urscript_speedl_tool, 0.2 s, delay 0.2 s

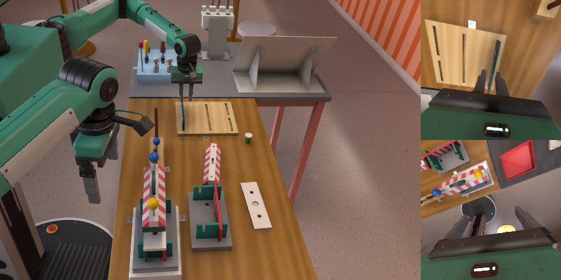R -172 532 524, 0 100 0, -8 0 -100, 110. L -40 775 1183, -1 100 0, -100 -1 -10, 21. Base. Camera 890, 4 63 77, 100 -7 0

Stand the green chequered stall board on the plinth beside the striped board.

speedl(in_tool([-0.001, -0.002, -0.001, 0.00, 0.00, 0.00]), a=5) # right
rq_move(0) # right
speedl(in_tool([-0.057, 0.009, 0.069, 0.00, 0.00, 0.00]), a=5) # left
rq_move(205) # left
set_base([0.000, 0.000, 0.00])
